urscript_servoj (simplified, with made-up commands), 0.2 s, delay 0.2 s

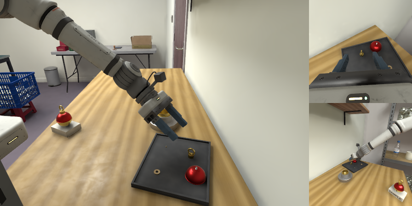R joints -14 42 89 -82 26 -75, 804 90 967, 73 -26 -63, -34 -94 -1, 69. Torso joints 483. Camera 803 -369 1272, -13 89 -43, 99 14 -1
servoj([-0.2494, 0.7368, 1.5517, -1.4398, 0.4509, -1.3048])
rq_move(96)
set_torso([0.483])

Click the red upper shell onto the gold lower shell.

servoj([-0.1368, 0.8261, 1.4504, -1.4284, 0.4506, -1.3246])
